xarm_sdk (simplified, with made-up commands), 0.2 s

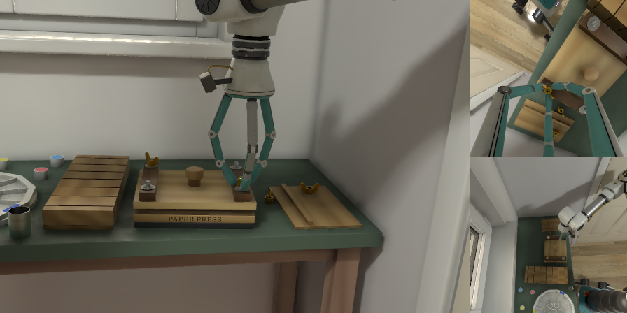R 375 -380 79, 0 0 -100, 98 19 0, 17, tips 0 -17 199, 14 7 200, -11 6 199. Base. Camera -451 -381 380, 95 2 -30, 4 -100 5
arm.set_servo_cartesian([375.3, -379.9, 79.2, 179.8, 0.2, 101.1])
arm.set_gripper_position(83)
arm.move_thumb(0.0, -16.5, 199.3)
arm.move_index(13.6, 6.9, 199.6)
arm.move_middle(-11.3, 6.3, 199.3)
base.move(0.0, 0.0, 0.0)

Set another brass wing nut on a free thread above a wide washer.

arm.set_servo_cartesian([374.9, -378.9, 79.5, 179.8, 0.1, 101.3])
arm.set_gripper_position(195)
arm.move_thumb(0.0, -31.9, 199.3)
arm.move_index(23.2, 13.5, 199.6)
arm.move_middle(-23.1, 13.5, 199.3)
base.move(0.0, 0.1, 0.0)
